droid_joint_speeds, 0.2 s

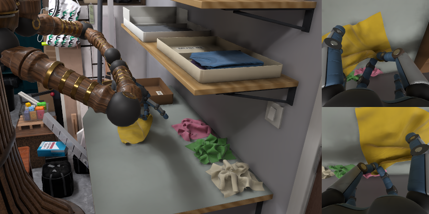R joints 32 70 -100 122 42 -88 38, 604 14 912, 42 9 -90, 53 79 33, 0, tips 0 -1 177, 115 0 177, 2 17 175, -116 0 177. L joints 60 79 -109 133 50 -75 18, 565 190 902, 33 -8 -94, -43 87 -22, 0, tips 0 19 175, 116 0 177, 2 -1 177, -116 0 177. Torso joints 351. Camera 379 -1275 1552, 21 89 -41, 98 -22 3

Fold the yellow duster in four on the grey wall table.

[0.02, -0.07, -0.01, -0.13, -0.22, 0.11, 0.06, 1.00, 0.000, 0.000, 0.000, 0.000, 0.000, 0.000, 0.000, 0.000, 0.000, 0.000, 0.000, 0.000, 0.08, -0.05, -0.05, 0.07, -0.40, 0.09, 0.08, 1.00, 0.000, 0.000, 0.000, 0.000, 0.000, 0.000, 0.000, 0.000, 0.000, 0.000, 0.000, 0.000, 0.000]
